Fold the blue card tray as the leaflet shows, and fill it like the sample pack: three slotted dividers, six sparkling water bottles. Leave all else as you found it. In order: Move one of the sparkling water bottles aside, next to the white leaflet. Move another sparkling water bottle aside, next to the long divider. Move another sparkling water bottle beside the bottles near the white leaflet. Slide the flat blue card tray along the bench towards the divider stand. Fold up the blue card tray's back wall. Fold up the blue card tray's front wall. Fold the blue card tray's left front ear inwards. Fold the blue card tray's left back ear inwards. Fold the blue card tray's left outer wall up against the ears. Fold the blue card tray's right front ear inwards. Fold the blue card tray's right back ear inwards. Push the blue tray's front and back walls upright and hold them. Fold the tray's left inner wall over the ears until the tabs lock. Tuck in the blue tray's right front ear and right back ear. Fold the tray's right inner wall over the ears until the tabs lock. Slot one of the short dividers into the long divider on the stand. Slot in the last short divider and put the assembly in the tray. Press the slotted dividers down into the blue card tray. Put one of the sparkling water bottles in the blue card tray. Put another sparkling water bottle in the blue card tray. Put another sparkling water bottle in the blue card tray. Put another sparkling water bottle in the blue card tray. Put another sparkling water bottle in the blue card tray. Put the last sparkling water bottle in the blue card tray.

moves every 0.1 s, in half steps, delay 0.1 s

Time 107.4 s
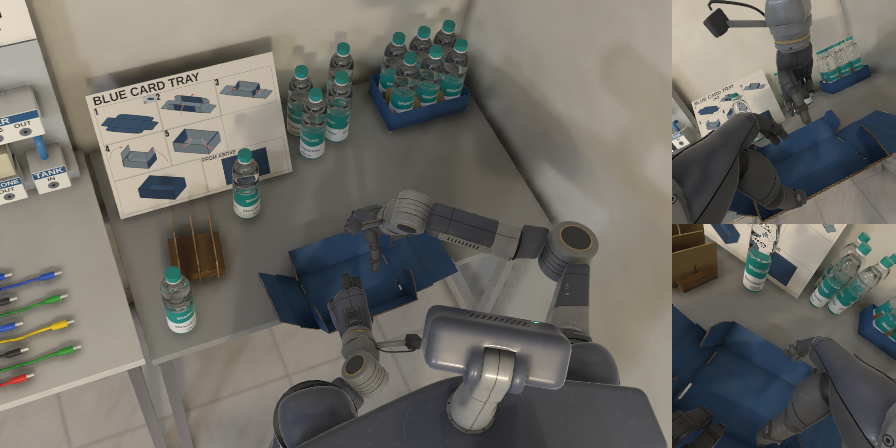C557 R538882477493598479462517591096t515488623i524605624m506606625r490540566l479539559e629831443 L535886445512584553529548417072t515497625i524409626m506410625r490460566l478461559e483890349

R500500497
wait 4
Rt500497499i500505498m500502499r500500501
Rt499489495i499513494m500508496r499501515l501499506
Rt499482490i498516490m499513492r497523541l499506528
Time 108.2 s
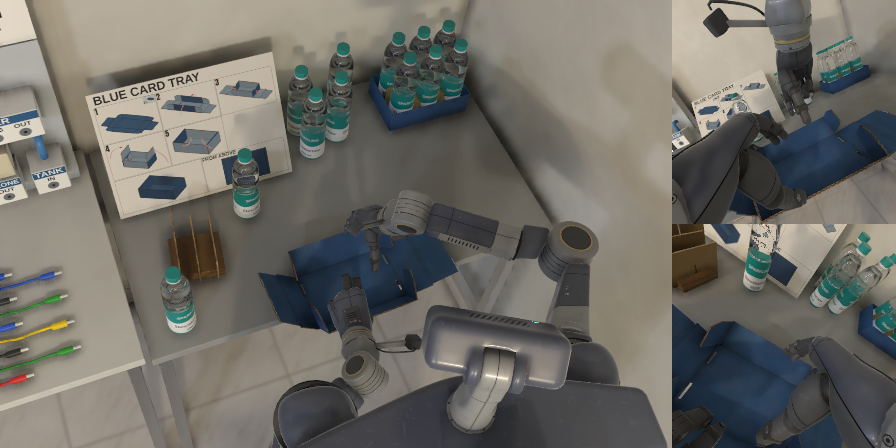C557 R538883476493598479462517591096t515486622i524608623m506608625r490540567l479539560e629831443 L535886445512584553529548417072t515497625i524409626m506410625r490460566l478461559e482890349

Rt501481487i498520485m498519486r496565545l494539544
Rt499487489i498512489m498513490r497581524l490579522
Rt501494493i499507493m499511491r500561499l492576495
Rt500497496r502527491l496542483
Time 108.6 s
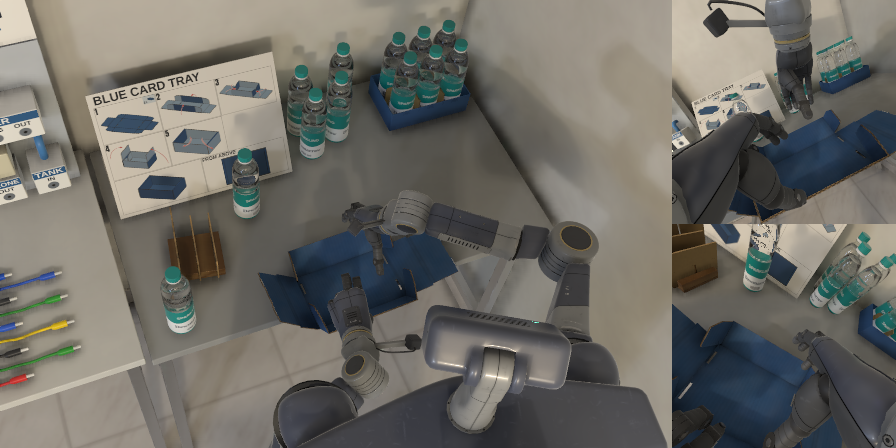C557 R538883476493598479462517591096t514465609i521628608m504626612r486610615l471597603e629831443 L535886445512584553529548417072t515497625i524409626m506410625r490460566l478461559e482890349

Rr501513492l500513489
Rl501504495
Rr500505497l500504496 Le489496508
Le479492519
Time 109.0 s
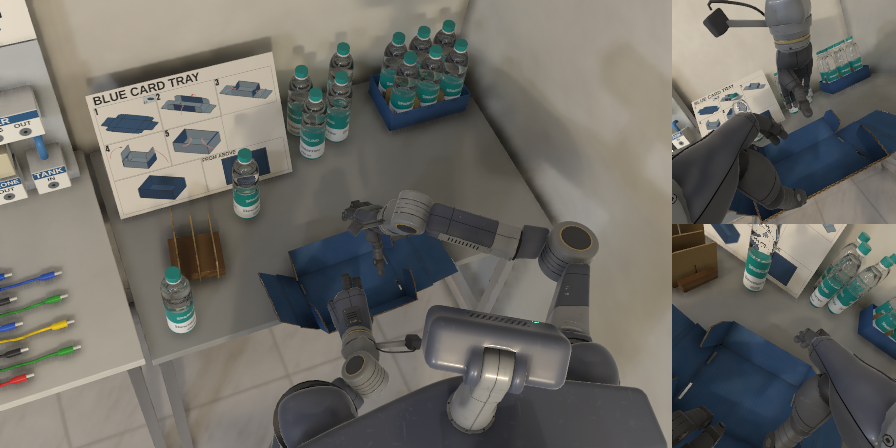C557 R538882476493598479462517591096t515464606i521630607m504631608r487630605l470623586e629831443 L535886445512584553529548417072t515497625i524409626m506410625r490460566l478461559e482890349

Le476490525
Le476490525
hold
hold
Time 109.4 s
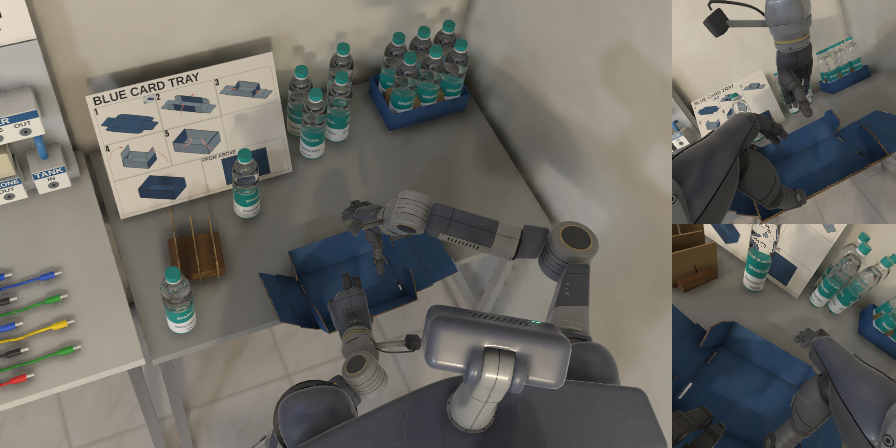C557 R538883476493598479462517591096t515464606i521630607m504631608r488631604l469625584e629830443 L535886445512584553529548417072t515497625i524409626m506410625r490460566l478461559e477887354

R502500499 L500500497
R501512502499498498500 L502508499
R500528507497498500500 L503522500500498500500
R499548516494496499500 L504536502500496500500
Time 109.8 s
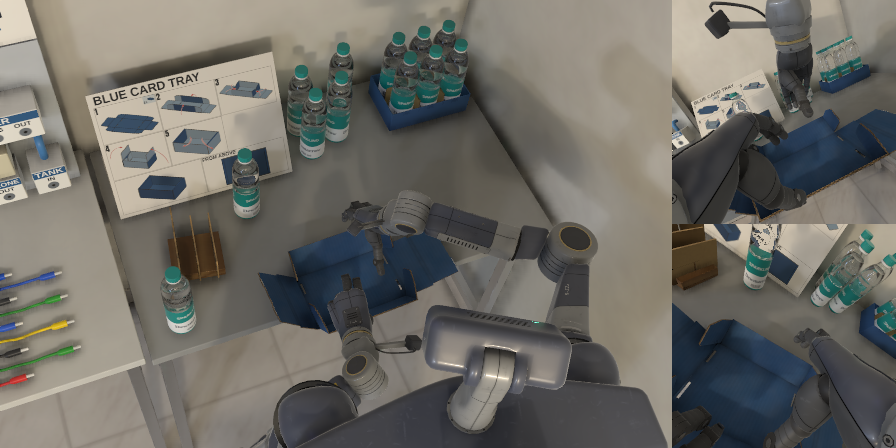C557 R538884477494597478462518591096t515464606i521630607m504631608r488631604l469625584e628831443 L535886445512584553529548417072t515497625i524409626m506410625r490460566l478461559e477887354

R499564520494496499500 L503546505
R500570514496496498500e482528498 L502548510500498500500
R501568509496496498500e486522498 L499546516
R503552500497498500500e488526496 L495534513500498500500
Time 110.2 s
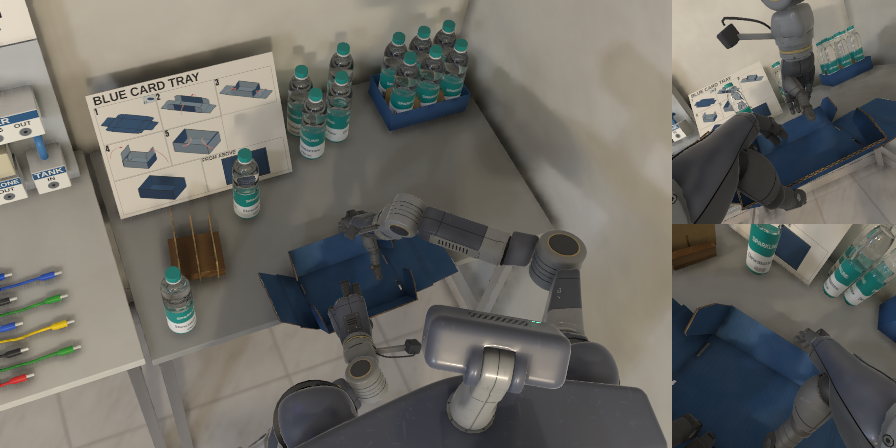C557 R538899481497596474459523588096t515464606i521630607m504631608r488631604l469625584e625837443 L536897447511584553531548418072t515497625i524409626m506410625r490460566l478461559e475887354

R503534493497500500500e492522496 L492520513
R501510494e499506498 L492506520
R501492494 L490498527
R504480495 L486492532
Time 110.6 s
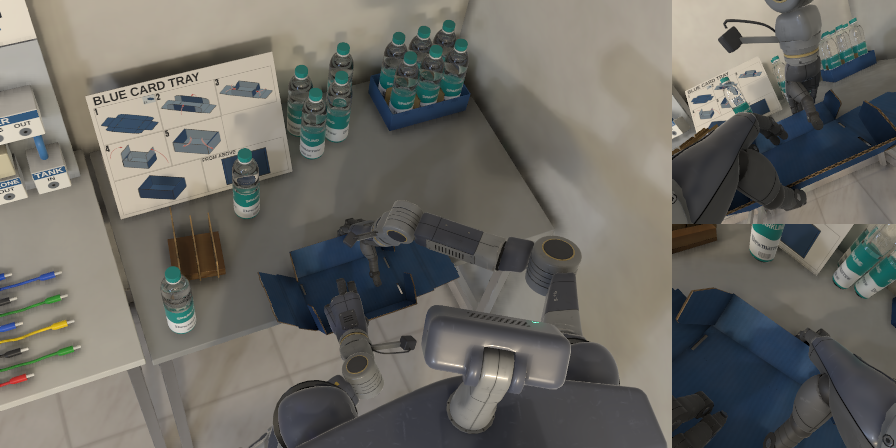C557 R539905480497596472459524588096t515464606i521630607m504631608r488631604l469625584e624841442 L534901452510584553532548418073t515497625i524409626m506410625r490460566l478461559e476887354

R503478493 L485490538
R501478494 L483490539
R503478493 L485492538t500498500
R503480493 L485492535t500496500
